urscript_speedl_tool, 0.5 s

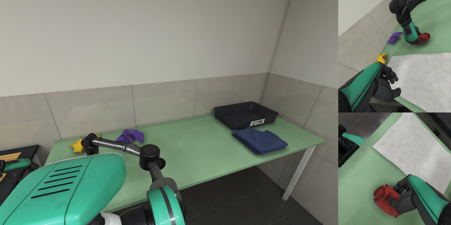R -365 710 657, 58 79 20, -74 62 -26, 7, tips 18 35 123, 21 58 126, 4 56 125, -12 51 122, -28 87 110. L -660 625 537, 3 100 8, -42 9 -90, 19, tips 15 -30 124, 21 -64 125, 4 -64 126, -13 -64 121, -28 -66 109. Base. Camera 774, 0 45 89, 100 -1 0

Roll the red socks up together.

speedl(in_tool([0.000, 0.021, -0.004, 0.17, -0.01, -0.01]), a=5) # right
rq_move(255) # right
set_thumb([0.000, 0.002, -0.001]) # right
set_index([0.000, -0.002, 0.000]) # right
set_middle([0.000, 0.000, 0.000]) # right
set_ring([0.000, 0.000, 0.000]) # right
set_little([0.000, 0.000, 0.000]) # right
speedl(in_tool([0.000, 0.000, 0.000, 0.00, 0.00, 0.00]), a=5) # left
rq_move(205) # left
set_thumb([0.000, 0.000, 0.000]) # left
set_index([0.000, 0.000, 0.000]) # left
set_middle([0.000, 0.000, 0.000]) # left
set_ring([0.000, 0.000, 0.000]) # left
set_little([0.000, 0.000, 0.000]) # left
set_base([0.000, 0.000, 0.000])
